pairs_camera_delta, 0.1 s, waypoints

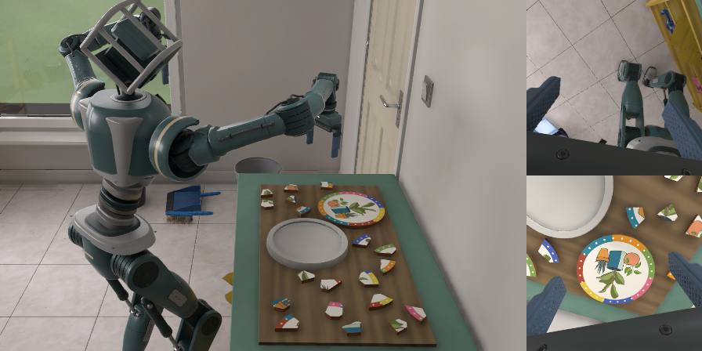R 186 -91 1792, -2 89 46, -57 -39 72, 110. L -385 -352 2020, -1 89 46, 71 33 -62, 110. Base. Camera 1033, 1 -89 -47

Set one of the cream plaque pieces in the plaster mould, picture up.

R: position x=+9 y=+7 z=-13 rotation rx=+0.3 ry=-3.5 rz=-3.1 | L: position x=+0 y=+1 z=+0 rotation rx=+0.3 ry=-0.2 rz=+0.3 | base forward=+0 left=+0 turn_left=+0.0
